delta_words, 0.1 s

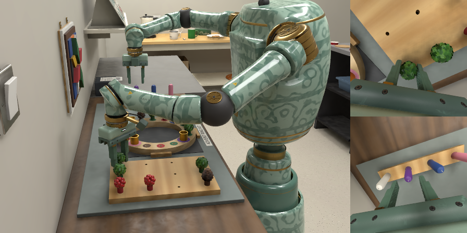R -178 420 1530, 0 100 0, 100 0 7, 48. L -170 507 933, 0 100 0, -59 0 -81, 34. Base. Camera 557, 0 36 93, 100 0 0

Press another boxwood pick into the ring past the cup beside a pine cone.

R right 0 L up 9 close 34 B500500500
